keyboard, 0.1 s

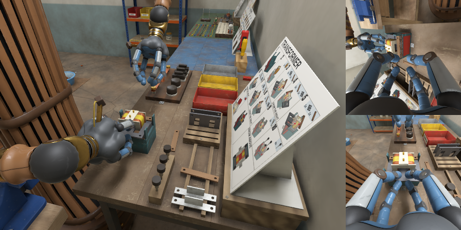R -164 428 509, 21 47 86, 60 63 -49, 21, tips 0 -20 178, 20 -1 179, 0 20 179, -21 1 179. L -104 357 748, -17 71 -69, -56 50 66, 35, tips 0 27 179, 28 0 179, 0 -28 179, -27 0 179. Base. Camera 542, 0 58 82, 100 0 0

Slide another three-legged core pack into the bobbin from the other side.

R> d1 w5
